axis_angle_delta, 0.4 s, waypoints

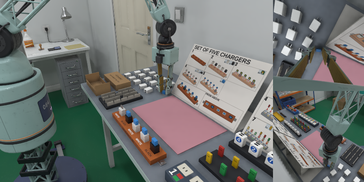R 767 106 29, 0 0 -100, 67 -74 0, 36. Base. Camera 573 -895 536, 3 89 -45, 100 -6 -5

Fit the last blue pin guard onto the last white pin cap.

position: 0.0 0.0 0.1; rotation: 0.14 -0.99 -0.01 0.1; gripper: 0.0
base: 0.0 0.0 0.0
